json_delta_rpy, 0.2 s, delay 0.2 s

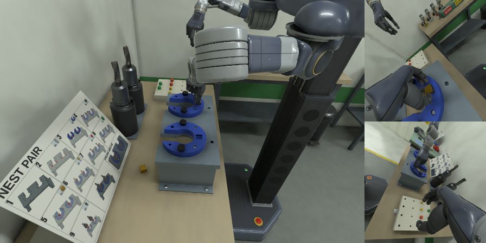R 340 -363 291, 0 0 -100, 35 94 0, 52, tips 14 13 124, 23 80 125, 6 80 125, -10 40 66, -22 40 59. L 329 1 171, 1 -2 -100, 0 100 -2, 29, tips 16 -27 123, 23 -71 124, 6 -72 124, -10 -41 63, -21 -39 57. Base. Camera 379 738 656, 1 -77 -64, -100 -5 3

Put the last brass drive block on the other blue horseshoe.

{"right": {"position": {"x": -0.4, "y": -0.1, "z": 0.1}}, "left": {"position": {"x": -0.1, "y": -0.7, "z": 15.6}, "grip": 0.54}}
